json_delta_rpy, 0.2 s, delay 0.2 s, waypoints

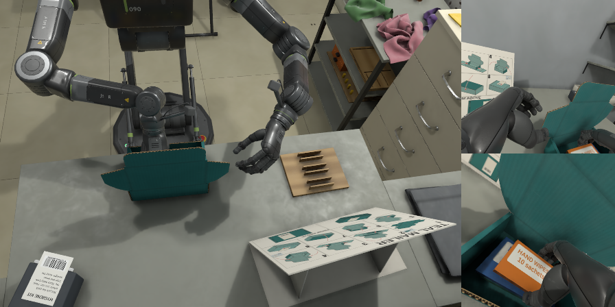R 557 1 845, 0 0 -100, 100 -3 0, 69, tips 16 4 125, 21 88 125, 4 88 125, -12 88 122, -28 85 110. L 618 208 983, 10 -83 -55, -98 0 -18, 34, tips 15 -22 125, 21 -71 125, 4 -71 125, -13 -72 121, -28 -74 110. Base. Camera 1074 31 1800, -49 16 -86, 16 98 9

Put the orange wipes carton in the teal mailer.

{"right": {"position": {"x": -0.8, "y": 0.2, "z": -1.3}, "rotation": {"roll": 0.0, "pitch": 0.3, "yaw": 0.0}, "grip": 0.56, "thumb": {"thumb_x": 1.1, "thumb_y": 23.0, "thumb_z": -1.8}, "index": {"index_x": 0.2, "index_y": -12.4, "index_z": 0.4}, "middle": {"middle_x": 0.2, "middle_y": -8.1, "middle_z": -0.9}, "ring": {"ring_x": -0.4, "ring_y": -2.2, "ring_z": 0.1}, "little": {"little_x": -0.1, "little_y": 0.0, "little_z": 0.0}}, "left": {"position": {"x": 14.3, "y": -3.7, "z": 7.6}, "rotation": {"roll": -6.3, "pitch": 10.3, "yaw": -2.3}, "thumb": {"thumb_x": 1.0, "thumb_y": 1.0, "thumb_z": 0.0}, "index": {"index_x": 1.0, "index_y": 0.0, "index_z": 0.0}, "middle": {"middle_x": 0.0, "middle_y": 0.5, "middle_z": 0.0}, "little": {"little_x": 0.0, "little_y": 0.4, "little_z": -0.3}}, "base": {"forward": -0.2, "left": 0.5, "turn_left": 0.0}}
